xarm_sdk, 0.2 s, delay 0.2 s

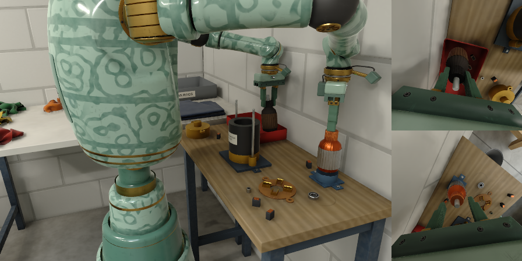R 529 -227 958, 0 -1 -100, -73 -69 1, 53. L 566 156 920, -1 -1 -100, -100 3 1, 34. Base. Camera -77 -857 1243, 29 89 -34, 94 -33 -4
right.set_servo_cartesian([529.1, -226.7, 958.2, 179.3, -0.3, -46.5])
right.set_gripper_position(407)
left.set_servo_cartesian([565.5, 155.9, 919.8, 179.6, -0.6, -91.6])
left.set_gripper_position(261)
base.move(0.0, 0.0, 0.0)

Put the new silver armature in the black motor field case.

right.set_servo_cartesian([528.8, -227.2, 932.4, 179.4, -0.4, -46.5])
left.set_servo_cartesian([566.1, 198.3, 903.2, 179.2, -0.1, -91.8])
left.set_gripper_position(182)
